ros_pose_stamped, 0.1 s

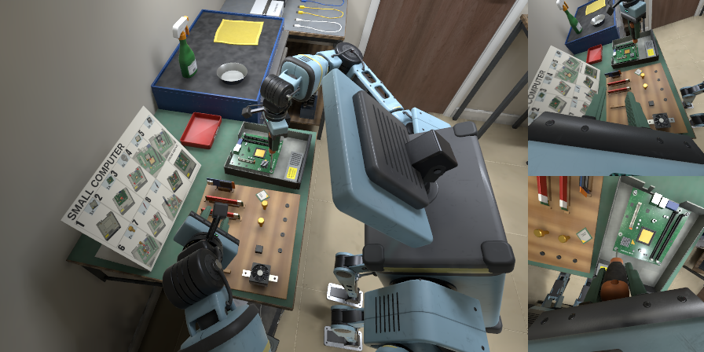R 466 -244 173, 2 2 -100, 47 -88 -1, 33. L 528 133 326, 16 -79 -59, -87 17 -47, 35. Base. Camera 365 417 911, 11 -57 -81, -98 -20 0
right_pose: {position: {x: 0.4656, y: -0.2441, z: 0.1727}, orientation: {x: -0.971, y: -0.241, z: -0.012, w: 0.007}}
right_gripper: {position: 0.0331}
left_pose: {position: {x: 0.5279, y: 0.1329, z: 0.3256}, orientation: {x: 0.484, y: -0.747, z: 0.423, w: 0.169}}
left_gripper: {position: 0.0347}
base: {forward: 0.0000, left: 0.0000, turn_left: 0.000}

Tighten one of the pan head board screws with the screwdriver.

right_pose: {position: {x: 0.4652, y: -0.2422, z: 0.1677}, orientation: {x: -1.000, y: 0.015, z: -0.009, w: 0.013}}
right_gripper: {position: 0.0000}
left_pose: {position: {x: 0.5285, y: 0.1328, z: 0.3256}, orientation: {x: 0.484, y: -0.747, z: 0.422, w: 0.169}}
base: {forward: 0.0000, left: -0.0002, turn_left: 0.000}
